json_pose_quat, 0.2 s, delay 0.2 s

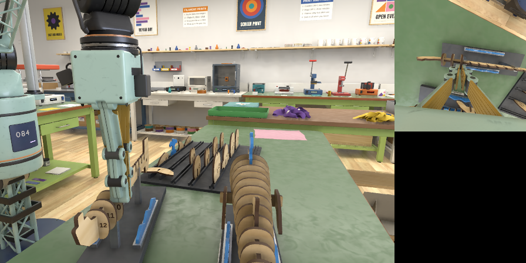R 932 -468 154, 0 0 -100, -26 96 0, 4. Camera 1202 -857 363, -29 93 -22, 95 30 0
{"arm": {"position": [0.932, -0.468, 0.154], "rotation": [0.001, -0.133, 0.991, 0.000], "gripper": 0.004}}

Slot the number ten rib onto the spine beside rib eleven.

{"arm": {"position": [0.932, -0.468, 0.153], "gripper": 0.019}}
